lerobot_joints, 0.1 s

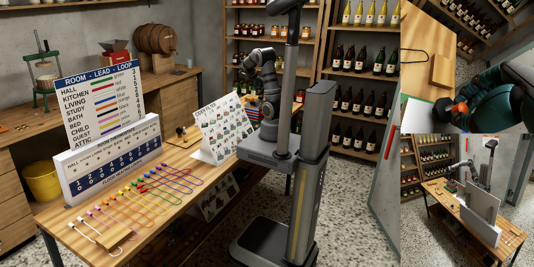R joints 24 15 -17 101 -39 62 96, 322 -349 210, -3 -2 -100, -48 -88 3, 7, tips 12 30 104, 20 49 105, 5 49 105. Torso joints 593. Base. Camera -506 1358 823, 55 -71 -44, -80 -60 -4
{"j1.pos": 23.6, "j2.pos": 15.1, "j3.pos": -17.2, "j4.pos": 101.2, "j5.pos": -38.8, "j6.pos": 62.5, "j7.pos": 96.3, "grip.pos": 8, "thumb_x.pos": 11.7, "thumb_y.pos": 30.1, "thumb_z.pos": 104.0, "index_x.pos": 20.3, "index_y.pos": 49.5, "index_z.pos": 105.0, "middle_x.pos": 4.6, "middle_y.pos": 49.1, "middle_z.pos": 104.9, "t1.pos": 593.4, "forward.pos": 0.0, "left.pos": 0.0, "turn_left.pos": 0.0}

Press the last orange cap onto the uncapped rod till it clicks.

{"j1.pos": 26.3, "j2.pos": 16.5, "j3.pos": -17.1, "j4.pos": 100.2, "j5.pos": -38.9, "j6.pos": 61.5, "j7.pos": 95.5, "grip.pos": 0, "thumb_x.pos": 12.9, "thumb_y.pos": 42.2, "thumb_z.pos": 99.5, "index_x.pos": 18.5, "index_y.pos": 43.1, "index_z.pos": 103.1, "middle_x.pos": 4.5, "middle_y.pos": 43.6, "middle_z.pos": 102.7, "t1.pos": 592.8, "forward.pos": 0.1, "left.pos": -0.2, "turn_left.pos": 0.0}
